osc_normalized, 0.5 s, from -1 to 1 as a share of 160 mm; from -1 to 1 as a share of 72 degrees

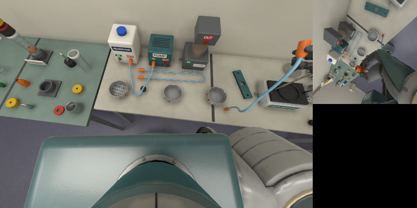R 299 -371 413, 26 95 -17, 13 -21 -97, 13, tips 15 30 124, 25 57 126, 7 59 125, -10 43 56, -22 42 51. Base. Camera 102 -7 641, 31 0 -95, -2 -100 0

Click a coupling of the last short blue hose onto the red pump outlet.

[0.171, 0.818, -0.206, -0.074, 0.097, 0.049, 1.00, 0.000, 0.000, 0.000, 0.000, 0.000, 0.000, 0.000, 0.000, 0.000, 0.000, 0.000, 0.000, 0.000, 0.000, 0.000, 0.000, 0.000, 0.000]
